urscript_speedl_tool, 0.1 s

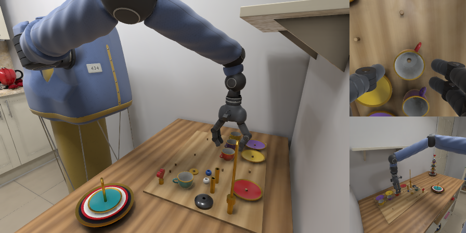R 227 389 713, 0 100 0, -78 0 62, 70, tips 0 -47 177, 15 45 178, -15 45 178. Base. Camera 475, 0 35 94, 100 1 0

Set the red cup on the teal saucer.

speedl(in_tool([0.001, 0.004, 0.047, 0.00, 0.00, 0.00]), a=5)
rq_move(138)
set_thumb([0.000, 0.000, 0.000])
set_index([0.000, 0.000, 0.000])
set_middle([0.000, 0.000, 0.000])
set_base([0.000, 0.000, 0.00])
